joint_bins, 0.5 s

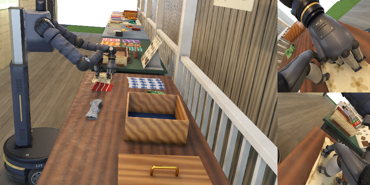R joints 48 23 -71 95 59 -57 -13, 462 39 16, 0 -1 -100, 26 97 -1, 35, tips 15 22 124, 24 72 125, 6 72 125, -10 41 66, -21 39 60. L joints 55 14 -60 60 86 -74 -73, 555 13 15, 1 0 -100, 25 97 0, 35, tips 15 -22 124, 24 -72 125, 6 -72 125, -10 -40 66, -22 -39 59. Torso joints 696. Base. Camera 71 -2181 686, 30 89 -33, 95 -30 8

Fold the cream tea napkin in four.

128 128 128 127 128 128 127 66 128 133 128 128 124 128 128 124 128 128 128 128 128 128 128 128 128 128 127 128 128 127 68 128 124 128 128 131 128 128 132 128 128 128 128 128 128 128 128 128 128 128
